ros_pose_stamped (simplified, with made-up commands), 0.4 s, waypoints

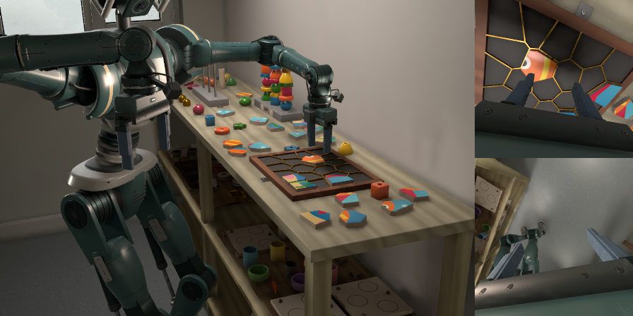R 357 -394 260, 0 0 -100, 0 -100 0, 110. L 481 286 80, 1 0 -100, 80 -60 1, 67. Base. Camera 962 -1209 597, -42 84 -33, 90 44 -3
right_pose: {position: {x: 0.3572, y: -0.3935, z: 0.2601}, orientation: {x: -1.000, y: 0.000, z: 0.000, w: 0.001}}
right_gripper: {position: 0.1100}
left_pose: {position: {x: 0.4809, y: 0.2861, z: 0.0804}, orientation: {x: 0.894, y: 0.449, z: 0.003, w: 0.002}}
left_gripper: {position: 0.0668}
base: {forward: 0.0000, left: 0.0000, turn_left: 0.000}

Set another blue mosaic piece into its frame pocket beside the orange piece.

right_pose: {position: {x: 0.3572, y: -0.3937, z: 0.2600}, orientation: {x: -1.000, y: 0.000, z: 0.000, w: 0.000}}
left_pose: {position: {x: 0.4022, y: 0.4086, z: 0.0791}, orientation: {x: 0.861, y: 0.509, z: 0.001, w: 0.000}}
base: {forward: -0.0001, left: 0.0001, turn_left: 0.000}
